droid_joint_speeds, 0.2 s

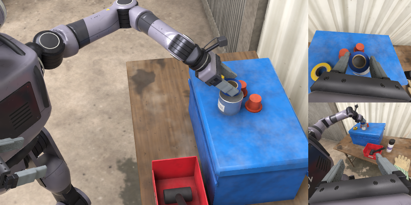R joints 59 34 -26 136 -88 77 11, 315 -44 1178, 17 87 -46, 98 -20 -1, 94. L joints 68 83 -61 103 -132 68 59, 511 560 1063, 64 42 -64, 56 -83 2, 60. Torso joints 386. Camera 887 -297 1960, -42 53 -73, 79 62 -1

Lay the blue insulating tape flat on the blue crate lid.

[0.00, 0.00, 0.00, 0.00, 0.00, 0.00, 0.00, 0.00, 0.10, -0.03, 0.10, -0.03, 0.09, 0.15, -0.13, 0.47, 0.000]
